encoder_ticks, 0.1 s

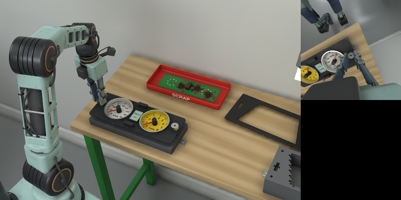R joints 0 9 24 115 -5 57 -148, 397 149 57, 0 -1 -100, 9 100 -1, 22. Torso joints 256. Base. Camera -358 -755 1163, 53 47 -70, 59 -80 -9
2049,2151,2325,3358,1994,2696,360,22,256,0,0,2048

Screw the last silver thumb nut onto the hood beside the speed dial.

2021,2152,2295,3355,2001,2697,644,12,256,0,0,2048
